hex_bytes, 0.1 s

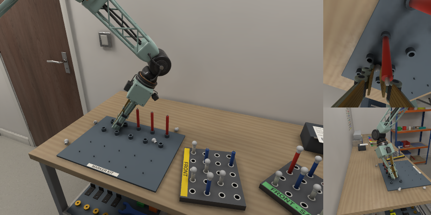R -195 508 764, -55 84 -2, 3 0 -100, 17. Base. Camera 547, 0 48 87, 100 -1 0

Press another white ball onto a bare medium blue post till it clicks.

7B580D7888038167FCFFF800800800
